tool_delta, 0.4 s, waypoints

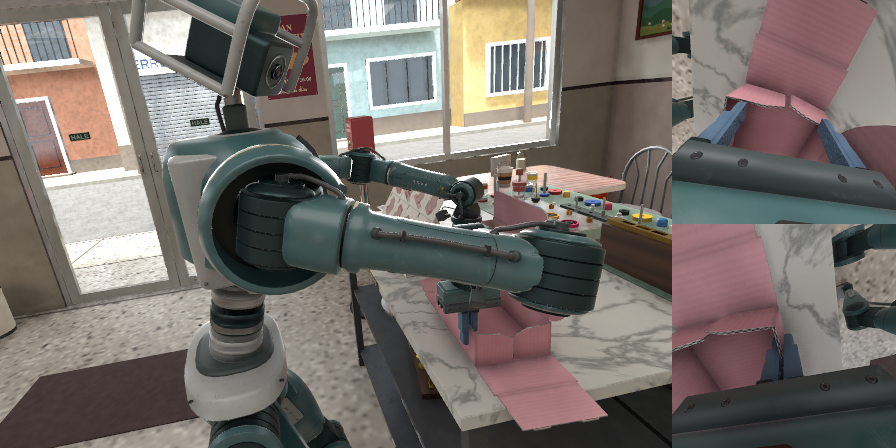R 213 484 681, -2 100 0, -99 -2 -10, 2. L 269 444 878, -4 100 0, 97 4 22, 95. Base. Camera 530, -3 30 95, 99 11 0

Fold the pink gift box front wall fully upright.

R517503502500499487498 L499468512506501500499 B500500500
